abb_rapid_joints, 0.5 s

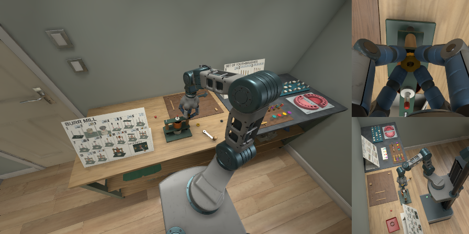R joints 59 -72 6 112 0 62 -126, 471 -61 1000, 0 0 -100, -77 64 0, 22, tips 0 -21 157, 21 0 157, 0 20 157, -20 0 157. Torso joints 594. Base. Head -15 50. Camera 14 143 1562, 62 -17 -76, -26 -97 0
MoveAbsJ [58.6,-72.2,6.2,111.5,-0.4,62.3,-126.1], vmax, fine, tool0;
g_MoveTo 22.0;
Set_thumb [0.0,-20.9,156.9];
Set_index [21.2,0.0,157.0];
Set_middle [0.0,20.2,156.8];
Set_ring [-19.9,0.0,157.0];
Set_torso [593.8];
Set_base [0.0,0.0,0.0];
Set_head [-15.1,49.9];

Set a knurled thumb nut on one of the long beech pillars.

MoveAbsJ [53.5,-66.2,3.6,114.8,-0.4,61.6,-59.0], vmax, fine, tool0;
g_MoveTo 7.5;
Set_thumb [0.0,-11.4,152.8];
Set_index [4.6,-1.0,149.0];
Set_middle [0.0,4.6,148.8];
Set_ring [-4.4,-1.0,149.5];
